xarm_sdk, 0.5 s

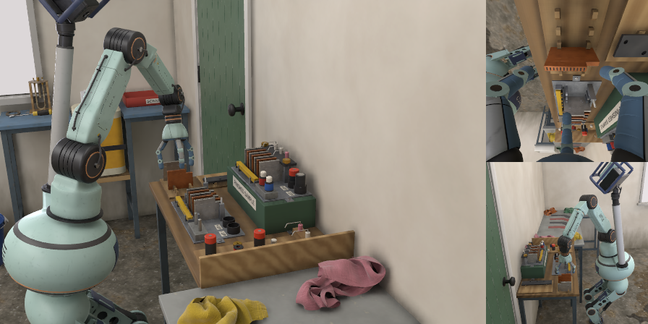R 315 263 107, -1 -28 -96, 86 -48 14, 112, tips 0 -64 147, 55 32 147, -55 32 147. Base. Camera -87 -1645 782, 31 89 -33, 94 -33 -1
arm.set_servo_cartesian([315.0, 263.4, 107.2, 171.9, 14.3, 58.7])
arm.set_gripper_position(668)
arm.move_thumb(0.0, -63.8, 146.9)
arm.move_index(55.2, 32.1, 147.1)
arm.move_middle(-55.3, 31.9, 146.8)
base.move(0.0, 0.0, 0.0)

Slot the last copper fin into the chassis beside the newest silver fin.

arm.set_servo_cartesian([314.6, 265.6, 86.9, 171.9, 14.0, 58.3])
arm.set_gripper_position(454)
arm.move_thumb(0.0, -48.7, 146.9)
arm.move_index(38.8, 22.1, 147.1)
arm.move_middle(-37.9, 21.8, 146.9)
